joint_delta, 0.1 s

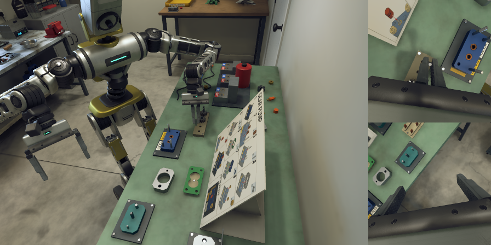R joints 55 78 -33 118 -103 91 37, 438 -370 1064, 47 -2 -88, -6 -100 0, 110. L joints 64 53 -69 122 -114 73 25, 436 139 929, 33 -29 -90, -65 -76 0, 7. Torso joints 408. Base. Camera 998 -364 1558, -60 47 -65, 65 76 -6

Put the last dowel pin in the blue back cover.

L538458513532546545485494 B500500500
